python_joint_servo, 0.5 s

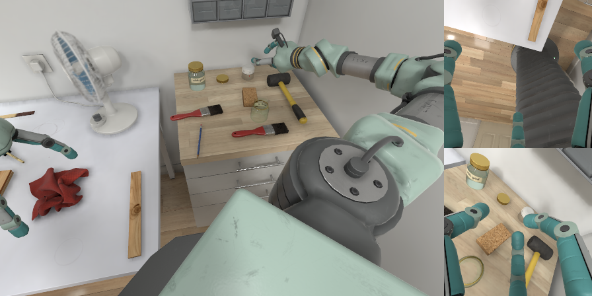R joints 96 114 -108 94 -130 14 -59, 368 -775 245, 83 -40 -39, -43 -90 2, 39, tips 0 -49 146, 15 8 147, -15 8 147. L joints 104 8 -86 92 -116 117 -44, 451 -40 307, 0 0 -100, 0 -100 0, 142, tips 0 82 147, 71 -41 147, -71 -41 147. Torso joints 466. Camera 68 -67 629, 37 -54 -76, -82 -57 0
right.servo_j([1.670, 1.981, -1.886, 1.645, -2.272, 0.243, -1.031])
right.gripper.move(0.039)
right.move_thumb(0.000, -0.049, 0.146)
right.move_index(0.015, 0.008, 0.147)
right.move_middle(-0.015, 0.008, 0.147)
left.servo_j([1.810, 0.134, -1.497, 1.599, -2.018, 2.048, -0.770])
left.gripper.move(0.142)
left.move_thumb(0.000, 0.082, 0.147)
left.move_index(0.071, -0.041, 0.147)
left.move_middle(-0.071, -0.041, 0.147)
torso.move(0.466)

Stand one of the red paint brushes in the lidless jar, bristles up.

right.servo_j([1.670, 1.982, -1.885, 1.646, -2.272, 0.245, -1.031])
right.gripper.move(0.142)
right.move_thumb(0.000, -0.080, 0.148)
right.move_index(0.070, 0.041, 0.147)
right.move_middle(-0.070, 0.040, 0.147)
left.servo_j([1.810, 0.134, -1.497, 1.600, -2.018, 2.048, -0.769])
